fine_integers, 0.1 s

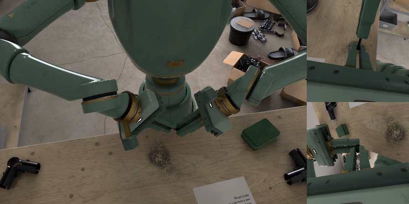R 453 -89 161, 0 70 -71, 13 -71 -70, 9. L 453 -54 136, 1 -75 -66, -100 -1 -1, 8. Camera 832 -185 759, -61 10 -79, 16 99 -1
45347,-8904,16122,-23606,-1532,-578,922,45311,-5406,13559,17229,-17157,7928,829

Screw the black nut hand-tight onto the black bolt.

45306,-8894,16171,-23283,4547,1940,18,45313,-5423,13573,17234,-17164,7923,49
